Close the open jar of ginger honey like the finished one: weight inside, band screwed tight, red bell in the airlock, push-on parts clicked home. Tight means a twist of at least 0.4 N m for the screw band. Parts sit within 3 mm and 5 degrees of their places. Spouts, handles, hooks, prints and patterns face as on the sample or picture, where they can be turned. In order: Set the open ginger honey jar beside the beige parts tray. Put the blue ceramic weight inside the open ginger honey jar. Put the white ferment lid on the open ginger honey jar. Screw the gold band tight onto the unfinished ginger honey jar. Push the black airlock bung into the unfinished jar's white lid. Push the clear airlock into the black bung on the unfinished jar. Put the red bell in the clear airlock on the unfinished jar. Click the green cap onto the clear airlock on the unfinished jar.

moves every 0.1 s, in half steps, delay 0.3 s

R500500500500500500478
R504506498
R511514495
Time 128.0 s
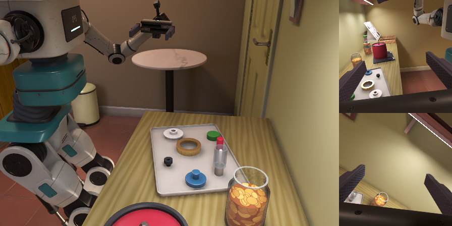C526 R482498389595529487501457410128e400535351 L480548509482508402402494517128e432585593

R527532487
R542552479502502502500
R553568473502502504500
R559576471502502504500
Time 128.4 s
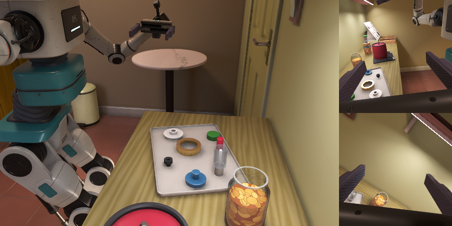C526 R483500389595529487501457410128e400536351 L480548509482508402402494517128e432585593

R563578468
R565580468502502502500
R563580468502502502500
R563580468502502502500e485534512
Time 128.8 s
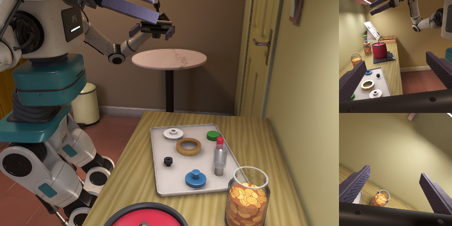C526 R495515382594532487501459409106e401549353 L480548509483508402402494517128e432585593

R563580468502502502500
R563578468502502502500
R557572471505504505500
R545562474507508509500
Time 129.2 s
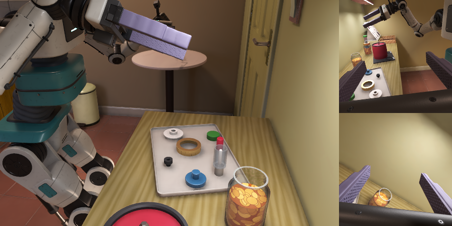C526 R509533375593533486500460408106e399560356 L480548509483508402402494517128e432585593

R538550479512512515500
R534548482517516520500
R529542486517516522500
R518534484514514518500e521422487
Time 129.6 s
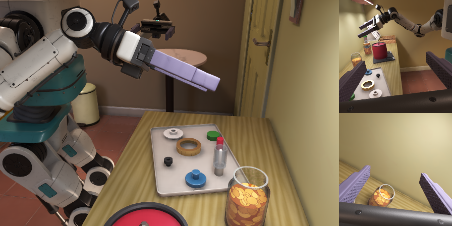C526 R521548369591539483498464407106e399561356 L480548509483508402402494517128e432585593

R512528480512512515500e524472499
R516530482512512515500e539514507
R522538485514514518500e563542518
R527544487519516524500e578552529
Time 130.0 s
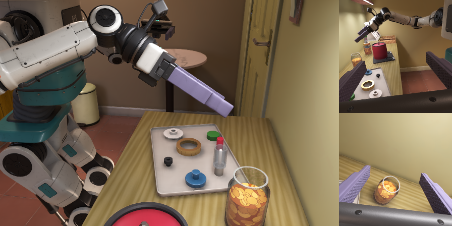C526 R526556366583552479493474404106e404543352 L480548509483507402402494517128e432585593

R529548486519518526500
R528548484519518524500
R526546485519518524500
R526546485517520524500
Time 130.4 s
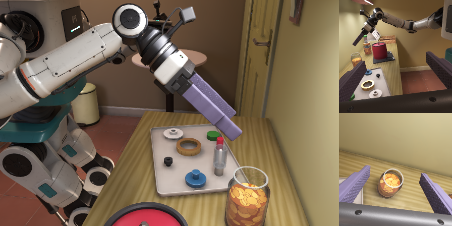C526 R530564362572566478485484402106e417550355 L480548509482508402402494517128e432585593

R527546487517520524500
R525542487517518522500
R519532490514514516500
R513520492507508511500
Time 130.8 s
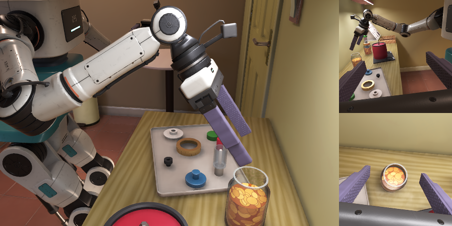C526 R537576359553583481472495404106e433555364 L480548509483508402402494517128e432585593

R505510495503504506500
hold
hold
R502510498
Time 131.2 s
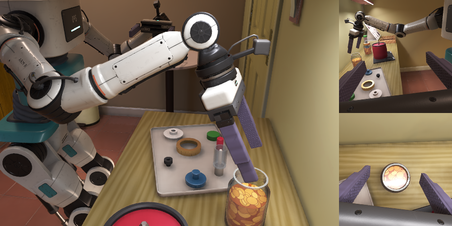C526 R541582357541590485465500406106e444553371 L480548509483508402402494517128e432585593

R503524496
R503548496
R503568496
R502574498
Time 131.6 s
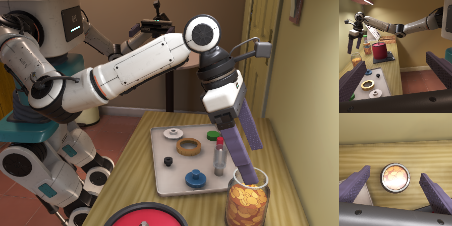C526 R541583357541590484464500407106e445553371 L480548509482508402402494517128e432585593

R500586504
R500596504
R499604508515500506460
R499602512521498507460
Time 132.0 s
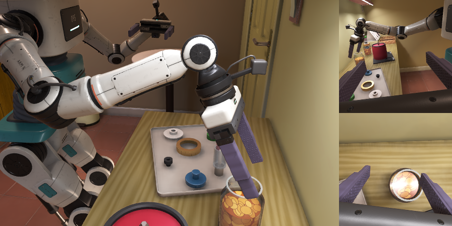C526 R542590355543588480464497407106e443556371 L479547510482507402402495517128e432585592

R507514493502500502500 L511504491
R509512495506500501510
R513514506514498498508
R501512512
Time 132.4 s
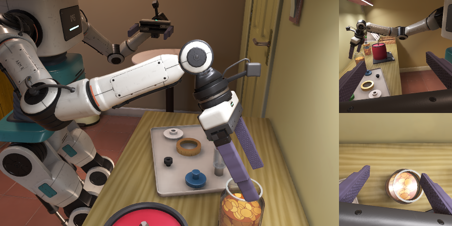C526 R541592353543585471463488408107e441558370 L479547510483507402402495517128e432585592

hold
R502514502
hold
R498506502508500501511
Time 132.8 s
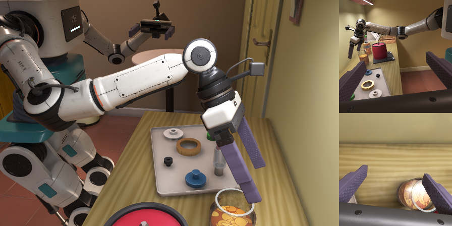C526 R543591353543586472463488408113e442557371 L480548509483507402402494517128e432585593

R498494502514502502500
R494482499518506502500
R489468489520512502500
R479468476519520504495
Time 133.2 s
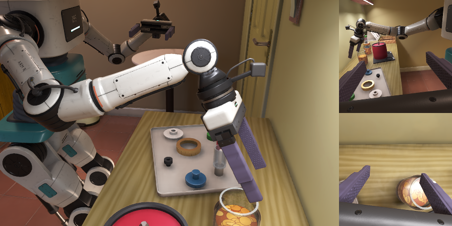C526 R543591353544586475463491407107e442557371 L480548509482508402402494517128e432585592

R469486463513528506500
R462500454507534507500
R460502451505536507500
R464502456503532508500
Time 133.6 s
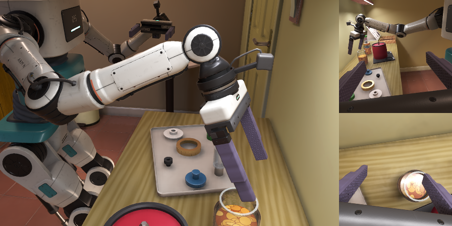C526 R539586350539590482453503412118e444553370 L480548509482508402402494517128e432585592

R474502467503524506500
R481502480500516504500
R491500491
hold
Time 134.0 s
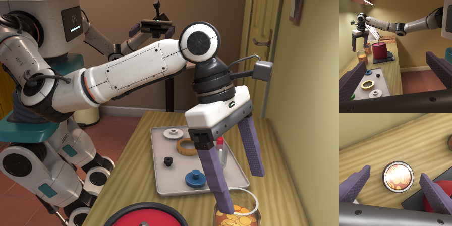C526 R531586340529593477433503426106e443551369 L480548509482508402402494517128e432585592

hold
R506504501498500500500
R510510503496500500500
R508532503496500500500
R502554502
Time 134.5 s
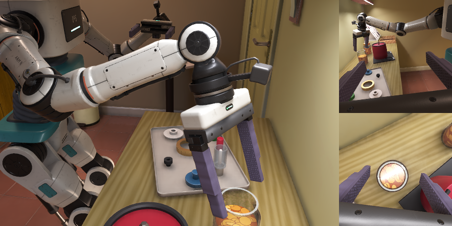C526 R530586338527593476429502429106e443550369 L480548509482508402402494517128e432585592

R500562500
R500556500
R500542500
R500528500
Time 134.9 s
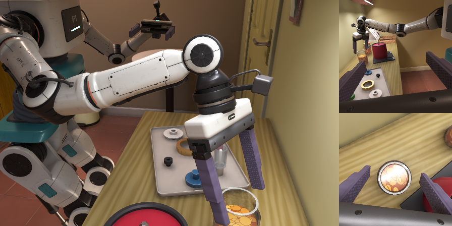C526 R531591339526593474429500430106e443553370 L480548509482508402402494517128e432585592

R500514500
hold
hold
R500498500500500500460
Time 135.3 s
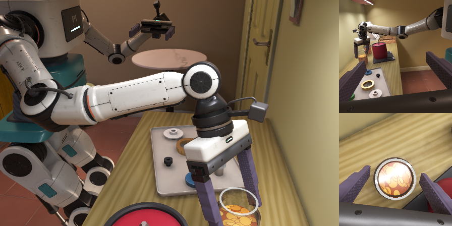C526 R531602339526593474429500430106e441556370 L480548509482508402402494517128e432585592

R500498500500500500460
R500500500500500500460
hold
R500500500500500500460
R500500500500500500490
R500500500500500500490
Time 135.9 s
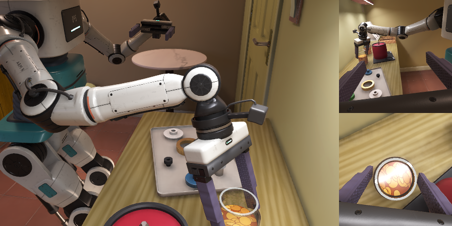C526 R531603339526593474429500430085e441556370 L480548509482508402402494517128e432585592

R500500500500500500490
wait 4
R500490500
R500476500
R499446504
R494426515e506482499
R483426544500490498500e491494491
R471446574500482500500
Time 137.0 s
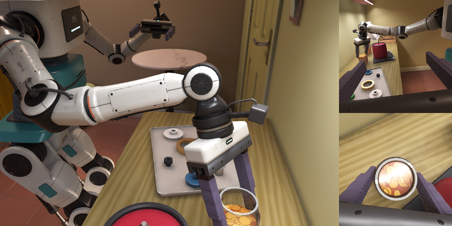C526 R531602339526593474429500429084e441556370 L480548509482508402402494517128e432585592

R461470591500480500500
R458486600500478500500
R456496602500478500500
R458496604500478500500
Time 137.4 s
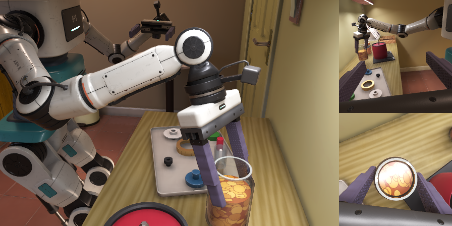C526 R527589348528593476434500425084e439554368 L480548509482508402402494517128e432585592

R463496605500478500500e483500490
R463498607502476502500e491498495
R465496607502474502500e498494496
R467498609502472500500e504494500
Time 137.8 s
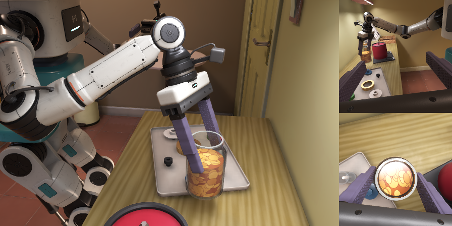C526 R520587366532593479445500416084e432558365 L480548509482508402402494517128e432585592

R471496608500470500500e513498506
R474496612500470500500e521494509
R475494612502470500500e530494516
R477496612502470500500e535492520 L500502502
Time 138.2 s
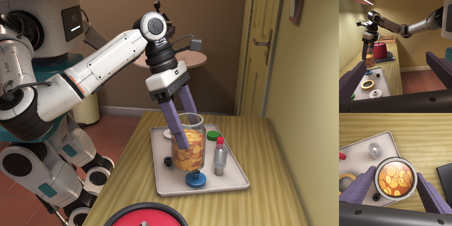C526 R511587392535593486464500407084e431557364 L480548509482508402402494517128e432585592

R479496609502474500500e541484523 L502508500502498500500
R479496609500478500500e548484528 L504518498506498499500
R481496609500480500500e555484540 L506530497510496499500
R483494611502482500500e558478545 L510540497512494499500
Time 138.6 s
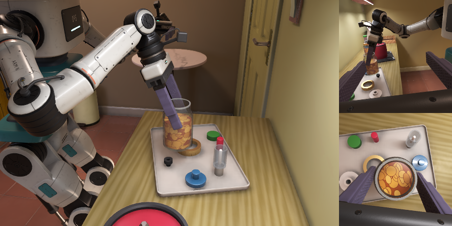C526 R506587416537593494485500401084e438556367 L480548509482508402402494517128e432585592

R485494611502482500500e557482551 L511550495514492498500
R485494611500482500500e557480557 L515558492518492496500
R485496609500484500500e556476566 L517566492522490495500
R485496607502484500500e551478572 L517572492522490497500
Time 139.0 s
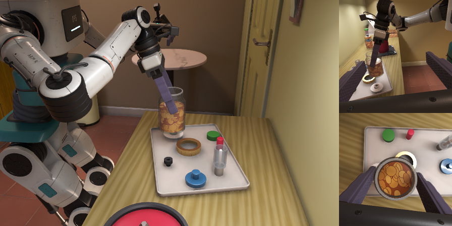C526 R502587440537593500501500400084e449552375 L482554508485514402401494514128e431585593

R486496602502484500500e545472569 L517572492522490497500
R487500594500484500500e536480562 L519572492522488497500
R490514570500488500500e522498550 L519572494524488497500
R493530545502492500500e510512529 L517570494522490497500
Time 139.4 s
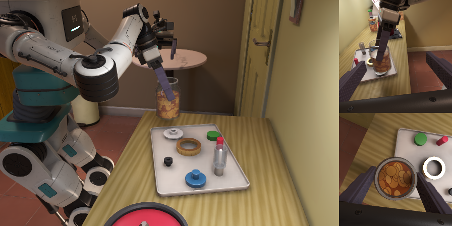C526 R500587464537593505513500401084e462548390 L485568506493528404400495506128e429585595

R496542521 L517566494522490497500
R497544506 L515562494520490498500
R498540500 L514552496516492496500
R498534498 L510544497514494498500
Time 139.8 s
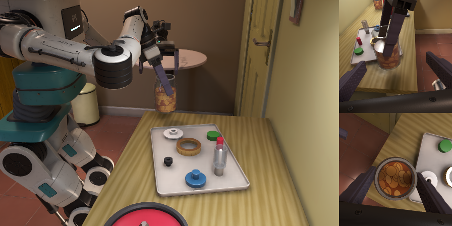C526 R498591479536593508522500402084e467547401 L490584505501544410400497497128e427585595

R498522498 L508532497510494499500
R500512500 L506522497508496499500
R498504500
R498500500 L502502500
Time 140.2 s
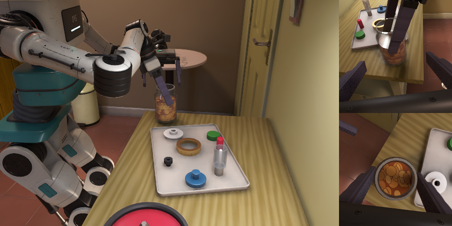C526 R498601480536593509522501403084e466552401 L493596504507555417400499491128e427586595

hold
hold
R500496500
hold
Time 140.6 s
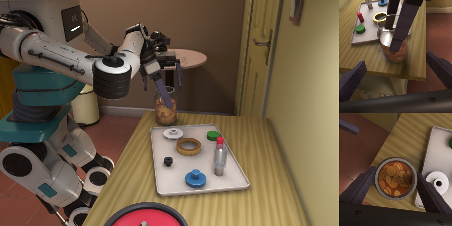C526 R497603480536593509522500403084e466552401 L493599503509557419401500489128e427586595

hold
hold
R500500500500500500520
hold
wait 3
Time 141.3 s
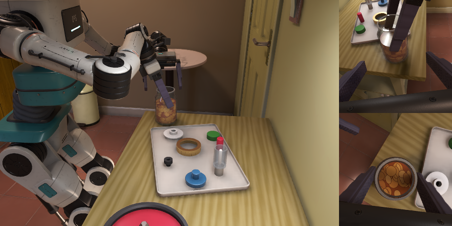C526 R498603480536593509522500403084e466552401 L493599503508557419401500490128e427586595

R498492500
R500482498
R500460500
R500438500
R500418498500502502500
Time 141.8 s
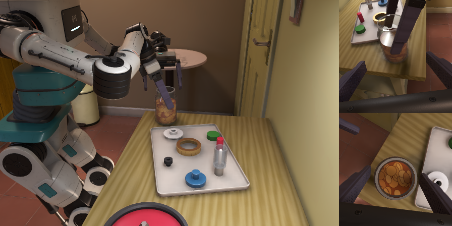C526 R498602480536593509522500403104e466552401 L493599503508557419401500489128e427586595

R501412492499506504460e513434506 L500500500500500498488
R507440461499510504460e497442472 L501504492498500498500
R515480424499510506460e476476436 L502510482496500500500
R520512401501510506460e462504422 L505522459492500499500
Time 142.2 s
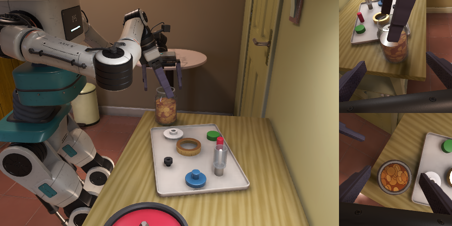C526 R498589480536593509522501402104e468546402 L493599503508557419401500489128e427586595

R524526398501510506464e456514423 L509532438488500499500
R522530401499508506500 L509536424488500499500
R522530401499508504500 L510542416488500497500
R522528399499508504500 L511536422
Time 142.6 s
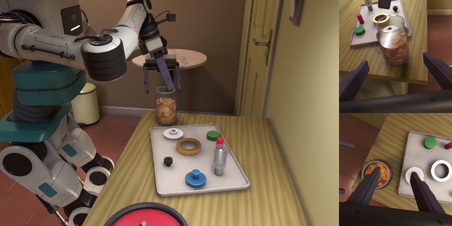C526 R500583466533594506515501401064e464539391 L494601499509555417401500490116e427588592

R520528399499508504500 L508528435
R520530399499510504500 L504516453
R522530399499510506500 L504506467500498500466
R522530399499508506500 L502500484
